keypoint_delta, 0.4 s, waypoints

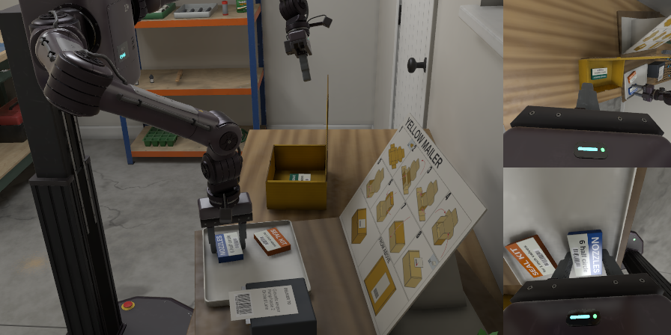R -90 698 1034, -1 100 9, -98 0 -18, 54. L 132 478 1541, 13 85 -51, -21 -48 -85, 0. Base. Camera 728, -2 44 90, 100 5 0

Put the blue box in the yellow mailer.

R502479500494500499503500503 L500500500501500500501501500 B500500500
